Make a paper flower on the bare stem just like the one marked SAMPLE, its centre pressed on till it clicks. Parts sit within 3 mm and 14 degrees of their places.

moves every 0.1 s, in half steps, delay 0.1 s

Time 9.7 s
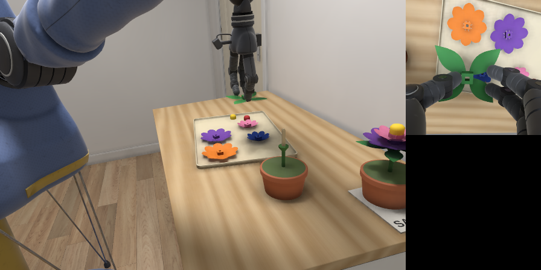C523 R528553450498600504481496598036t500471677i515529678m485530678e523460339

R515482455498500498500e466486456
R517484452e464488456
R519486450500498500500e460482458
R521488448e454468461
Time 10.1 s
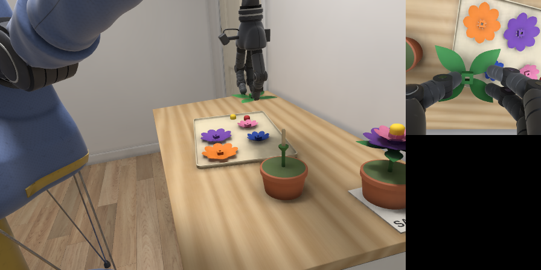C523 R532549440499600504481496598036t500471677i515529678m485530678e515456330

R522488444e444452462
R528490426e422426462
R533492411500498498500e414434455
R536494401e425466448
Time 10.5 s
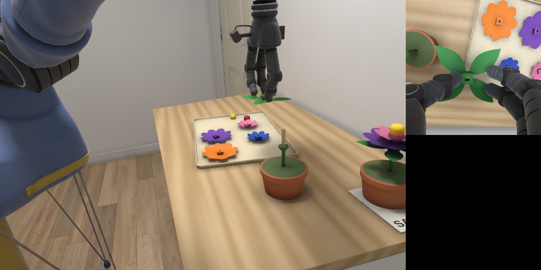C523 R539548426498600503480496598036t500471677i515529678m485530678e499443321

R538498403502498500500e436478457
R538500409500498500500e436454479
R532498423500498498500e445456490
R520494444
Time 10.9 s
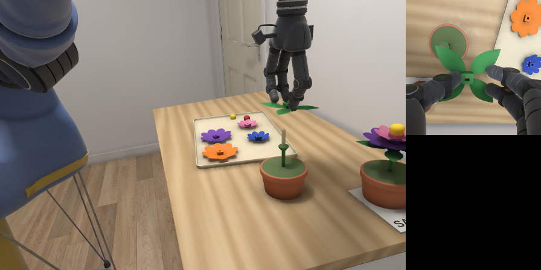C523 R548548405498600505478495597036t500471677i515529678m485530678e485435314

R510496465
R504498484
hold
hold
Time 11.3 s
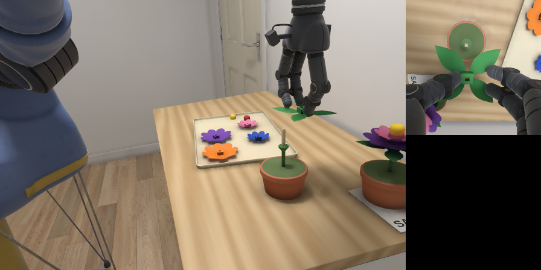C523 R550548398498600505478494597036t500471677i515529678m485530678e482434313

hold
hold
hold
R498496502
hold
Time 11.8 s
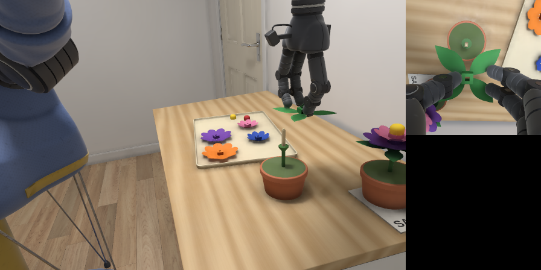C523 R550548399499600505478495597036t500471677i515529678m485530678e482434313

hold
R496498500
R486500497
R473504493
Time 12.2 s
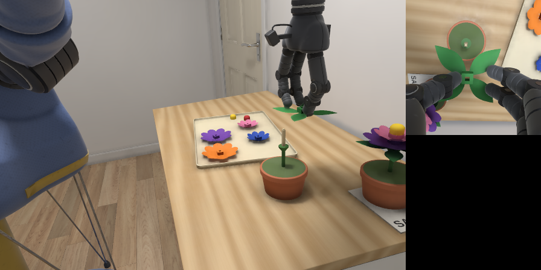C523 R549549399499600505478495597036t500471677i515529678m485530678e482434312

R455508487500502500500
R443512484500504500500
R455512487
R475512493
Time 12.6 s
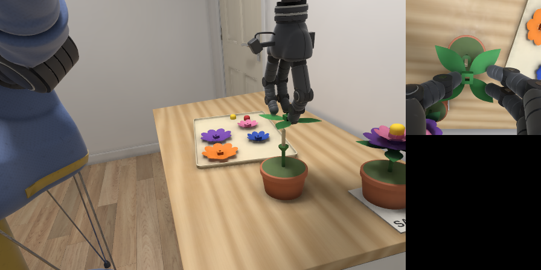C523 R540551396499600505480495598036t500471677i515529678m485530678e476435308

R488512499
R496512500
R498512500
R498512500
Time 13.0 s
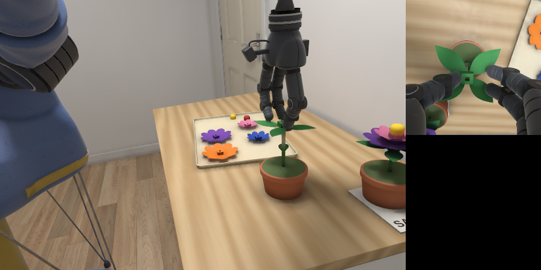C523 R539555395498600505480495598036t500471677i515529678m485530678e477436307

R498514500
R496520500
R496528502
R498530502
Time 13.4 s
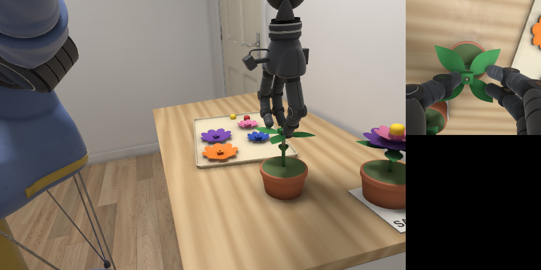C523 R539560395499600505480495598036t500470677i515529678m485530678e479438307

R498528502
R496522502
R496510502
hold
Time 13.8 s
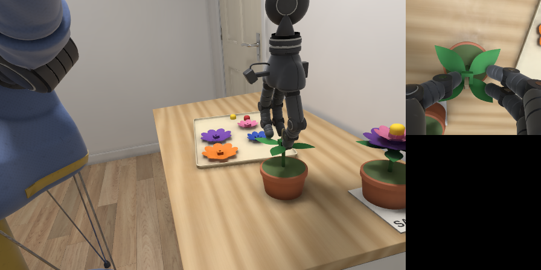C523 R539565395498600505480495598036t500470677i515529678m485529678e481441307

hold
Rt500507498i500495499m500495499
Rt500501499i500500499m500499500
Rt500495500i500505500m500504500
Rt500493500i500507500m500506500
Rt500492500m500507500
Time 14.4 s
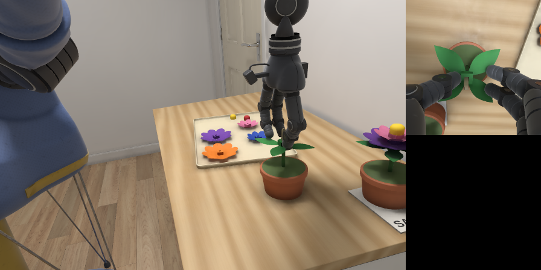C523 R539565395499600505480495598040t500468676i515531678m485530678e481441307

R498498500t500496500
Rm500502500
hold
R498490500
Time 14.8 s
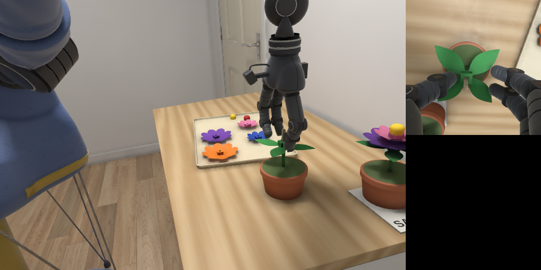C523 R539565395499600505480495598050t500463676i515535678m485536678e481441307

R498478500
R498458500
R498436502
R493428511
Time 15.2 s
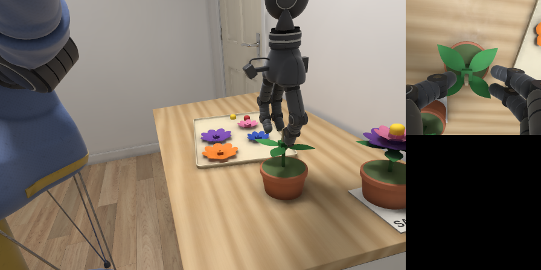C523 R539559395499600505480495598051t500463676i515535678m485536678e477437307

R485434527
R477452552498498500500t500491500i500509500m500509500
R468476579498496500500t500483500i500518500m500517500
R460494596498494500500t500483500i500517500m500517500
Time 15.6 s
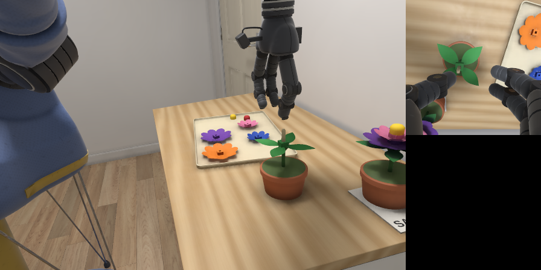C523 R535547404500600504479496598058t500459677i515539678m485539678e480433311

R457502600498494500500i500512500e567504547
R458506596500496502500m500505500e567504551
R458514590500496502500
R461520582500496500500
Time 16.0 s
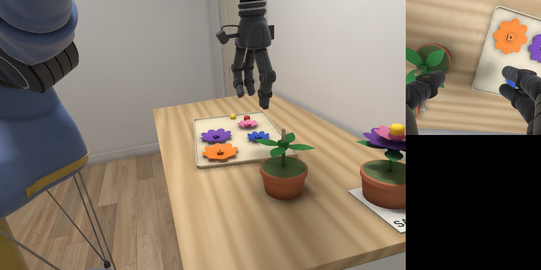C523 R526548425499600502475498597086t500445677i515554678m485553678e495433324

R466526573502496500500e566530545
R469528563502496500500e562536541
R474532558502496500500
R474534554
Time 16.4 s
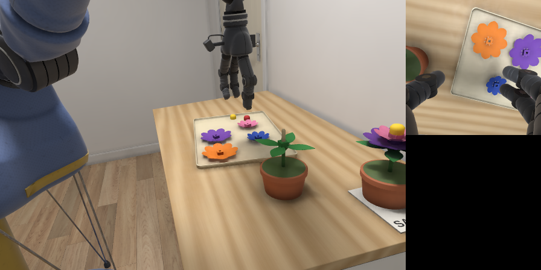C523 R519554440500600501472499596086t500445676i515554678m485554678e508436337

R475536552500498500500e551524550
R475536552500496500500e549522553
R477538552e540508558
R475538552502498500500
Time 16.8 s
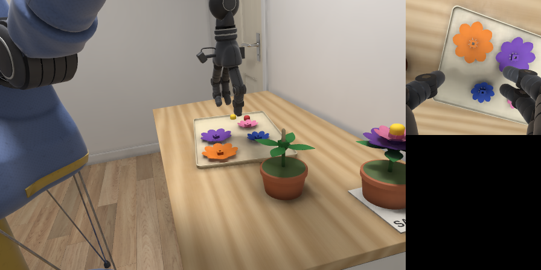C523 R514563451500600500470500595087t500445676i515554678m485554678e517436352

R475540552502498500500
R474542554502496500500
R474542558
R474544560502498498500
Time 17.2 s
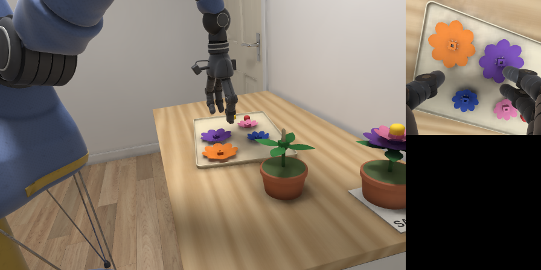C523 R509572463499600500468500595087t500445676i515554678m485554678e523433372

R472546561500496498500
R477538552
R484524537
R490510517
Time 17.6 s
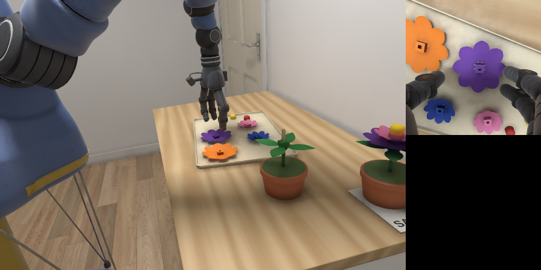C523 R504582475500600498466502594087t500445676i515554678m485554678e527432392

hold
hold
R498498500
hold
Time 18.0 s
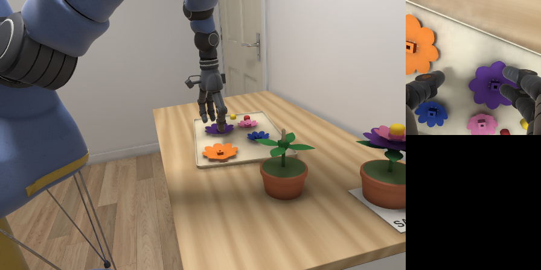C523 R503583477500600500466500594087t500445676i515554678m485554678e527432393

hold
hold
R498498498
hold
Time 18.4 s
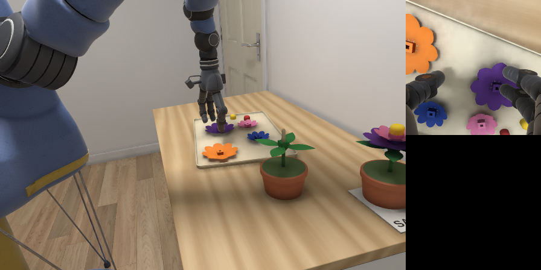C523 R503583477500600500466500594087t500445676i515554678m485554678e527433393

hold
R498496502
R499496512
R503496524
R508498541
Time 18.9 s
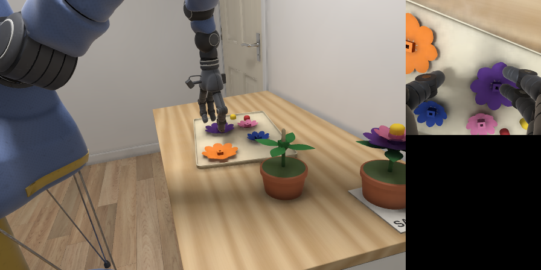C523 R504583479500600500466500594087t500445676i515554678m485554678e527432395

R513498554500502500500
R512500558
R511506549e517526534
R507520529e531552511
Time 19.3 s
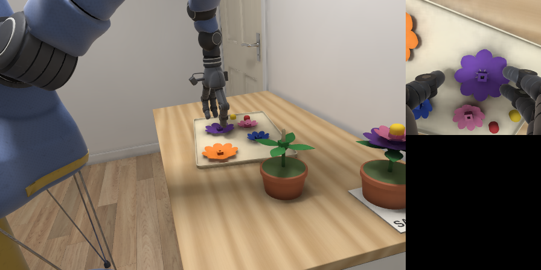C523 R507584490500600499467501594087t500445676i515554678m485554678e528433406

R501532508502502500500e530550503
R498528500
R496518502
R496508502
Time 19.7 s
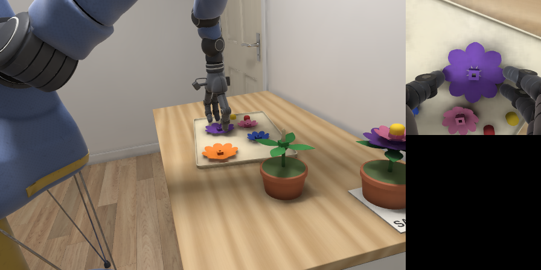C523 R507590492499600500468500595087t500445676i515554678m485554678e532439409

hold
R498498498
Rt500505500i500495500m500495500
hold
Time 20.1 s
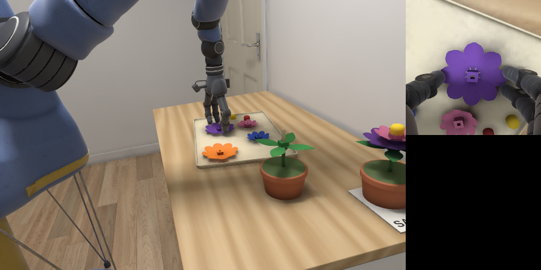C523 R507591492500600500468500595087t500445676i515554678m485554678e532439408

Rt500505500
Rt500500501i500495500m500495500
Rt500499500i500495500m500495500
Ri500495500m500495500
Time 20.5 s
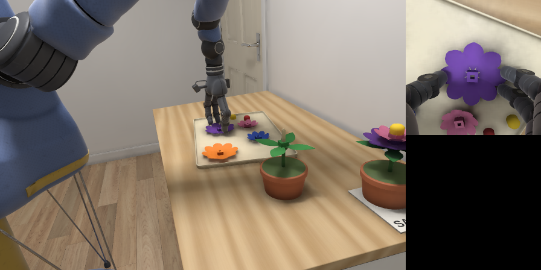C523 R507591492500600500468500595078t500448677i515549678m485548678e532439408

Ri500495500m500495500
Ri500495500m500499500
Rt500502500i500499500m500499500
Rt500506500i500497500m500497500
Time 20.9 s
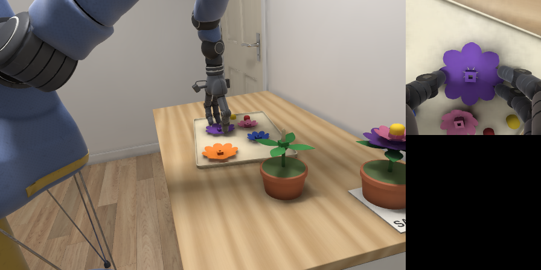C523 R507591492500600500468500595077t500447676i515546678m485546678e532440408

Rt500509499i500495499m500495499
Rt500510499i500494499m500494499
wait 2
R496484500
R498470500
R501456494
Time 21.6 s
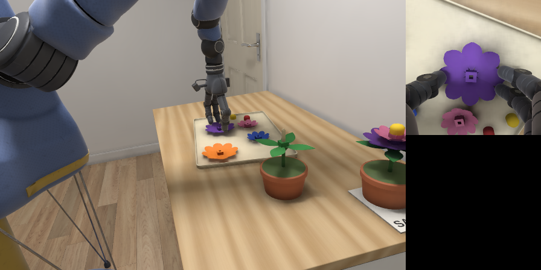C523 R507588492500600500468500595076t500447676i515546678m485546678e531438407

R503446486
R511446469
R521450452500502500500
R529450435500504500500
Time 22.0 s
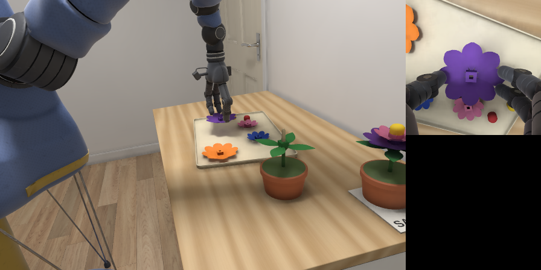C523 R511577486500600501468499595076t500447676i515546678m485546678e529435393

R536448421498504500500
R537446417498504500500e484522384
R536446421498504500500e483528390
R536448423e480526401
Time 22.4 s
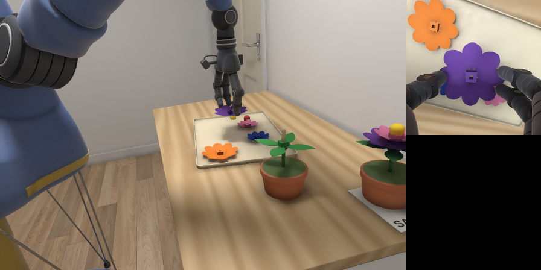C523 R519566468499600502471498596076t500447676i515546678m485546678e525439366

R534450427496504500500e479526413
R534454429
R531460433496504500500
R531462435
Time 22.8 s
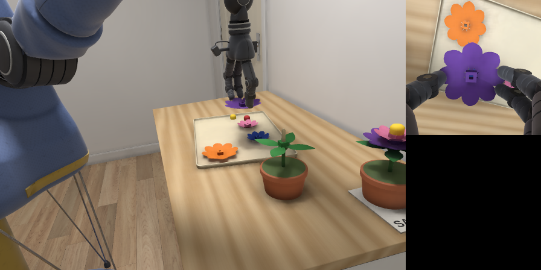C523 R527556453499600501473498596076t500447676i515546678m485546678e520446346

R529468437496504498500
R527474438e475514449
R526476440496502500500e460480458
R531478435498504500500e439444464
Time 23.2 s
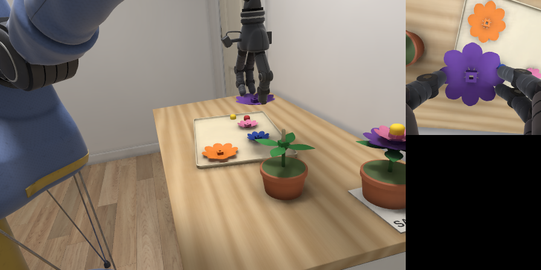C523 R534551439499600501475499597076t500447676i515546678m485546678e514449334

R534480425e423422468
R539484414498504498500e412410477
R542490408498504498500e418428477
R542494408500504500500e441466470
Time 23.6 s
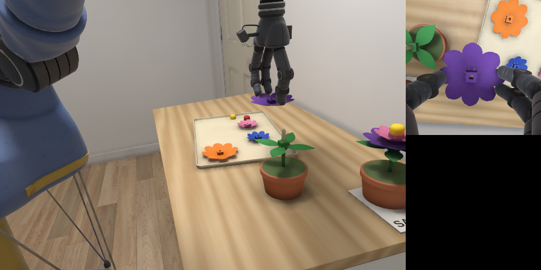C523 R543548422499600500478500598076t500447676i515546678m485546678e496431327

R541498414500504500500
R534500429498504498500
R519498454
R508496477
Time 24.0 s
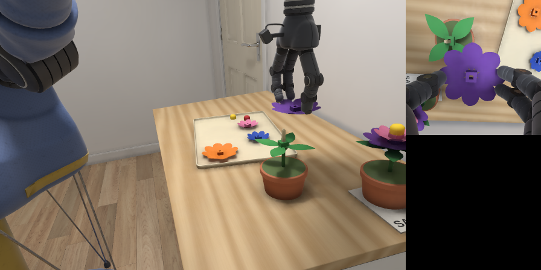C523 R550548406499600501480499598076t500447676i515546678m485546678e489430321

R501496492
hold
hold
hold
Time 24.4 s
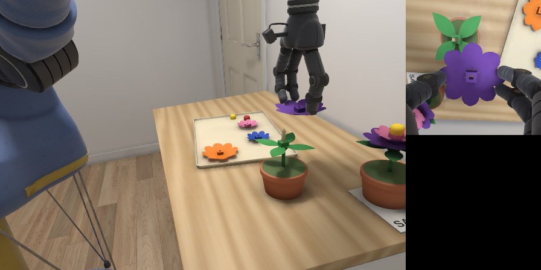C523 R551548405499600500480500598076t500447676i515546678m485546678e488430321

hold
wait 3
R489498493
R478500484
R461500470500502500500
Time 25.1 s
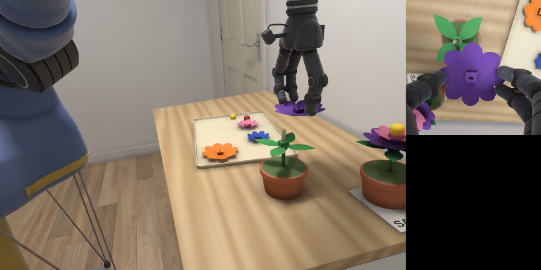C523 R549549403499600500480500598076t500447676i515546678m485546678e486430320

R452500459
R452500459
R461500468
R476506481
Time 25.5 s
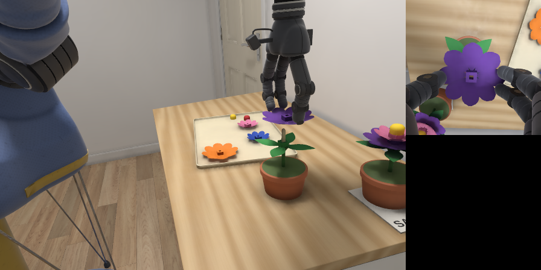C523 R540550395499600500481500598076t500447676i515546678m485546678e477429312

R489512493498500502500
R496512500
R498512500
R498510500
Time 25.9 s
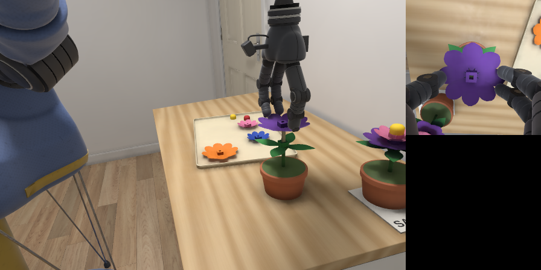C523 R539553394499600499481501598076t500447676i515545678m485546678e477430312

R498510500
R498518500
R498526502
R498526502
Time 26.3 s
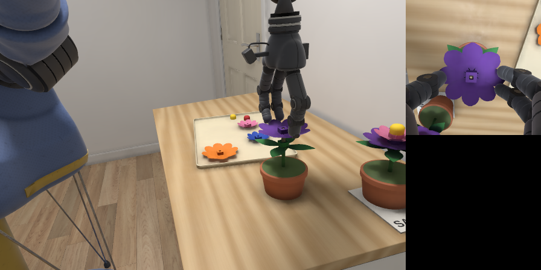C523 R539557394498600499481501598076t500447676i515545678m485545678e479432312

R496520502
R496510502
hold
hold
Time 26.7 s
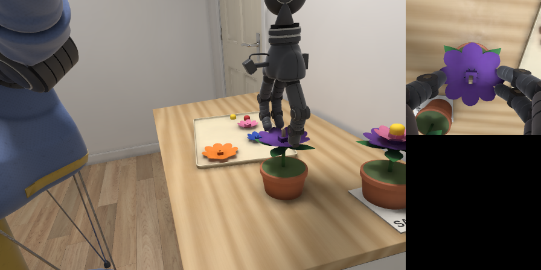C523 R539561394499600499481501598075t500447676i515545678m485545678e481434312

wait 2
Rt500505500i500499500m500499500
Rt500498500i500508500m500507500
Rt500494500i500513500m500513500
Rt500492500i500514500m500514500
Rt500492500i500511500m500512500
Rt500497500i500504500m500504500
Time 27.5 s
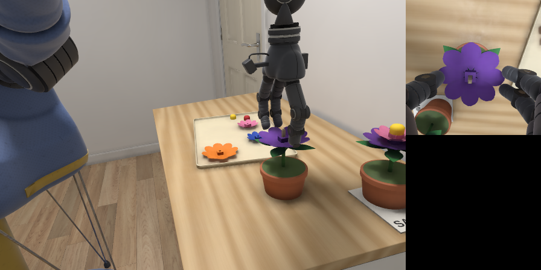C523 R539560394499600499481501598093t500441676i515557678m485557678e481434312

hold
R496494500i500499500m500499500
R496484500
R498472500
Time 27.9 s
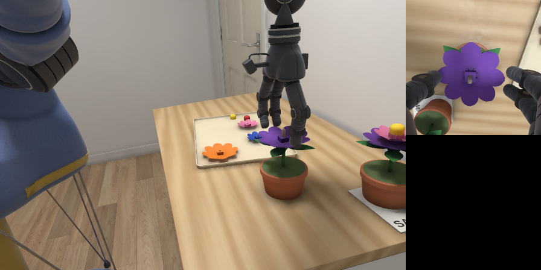C523 R539560394499600499481501598097t500439676i515559678m485559678e480433312

R498452504
R497438512
R496446540500496500500e504480521
R497464568500492500500t500504500i500496500m500495500e534490536
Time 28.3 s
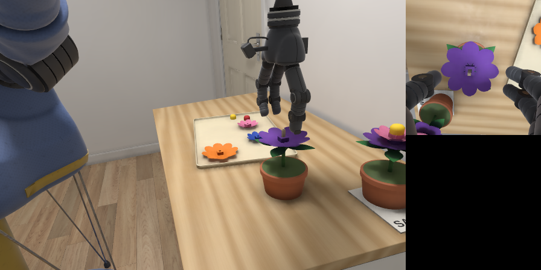C523 R539550396499600499481501598097t500440676i515559678m485559678e478428314

R497482590500490500500t500512500i500488500m500488500e558500544
R496494598500490500500i500488500m500488500e567506549
R493502602502490500500t500509500i500488500m500488500e571510556
R494504600502490500500t500511500i500488500m500488500
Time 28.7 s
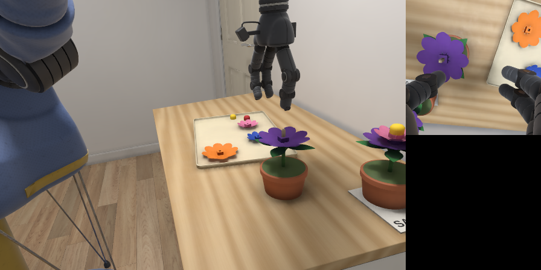C523 R538547416499600498474501596076t500450676i515548678m485549678e491428326

R492508594502490500500t500511500i500489500m500489500
R493514588502492500500t500502500i500498500m500498500e567528549
R494520582504492500500t500501500i500499500m500499500e563530549
R496526578504492500500t500501500i500499500m500499500e555516556
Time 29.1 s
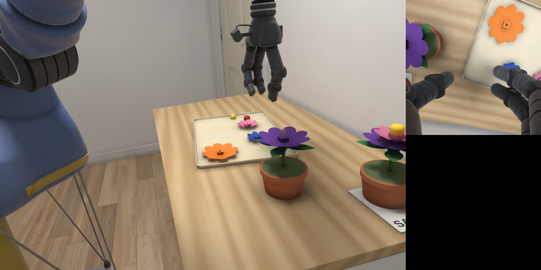C523 R537550436499600498467501594059t500458676i515539678m485539678e505430340

R494530576502490498500t500506500i500495500m500496500e548508563
R493534572502492498500t500501500i500498500m500499500e552524558
R495536570502492498500t500501500i500499500m500499500e551528554
R495540570502492500500t500501500i500499500m500499500e544516565
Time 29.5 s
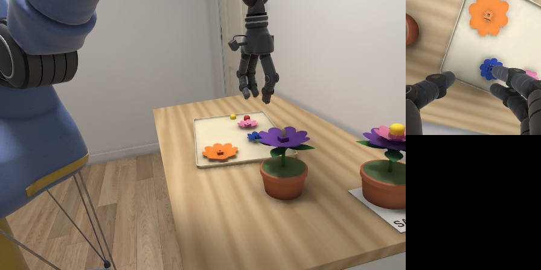C523 R536557453500600498461501592054t500461676i515537678m485538678e516432356

R495542572502492500500e537506572
R494542576504492498500e534506578
R494544578504492498500
R496548580502492498500
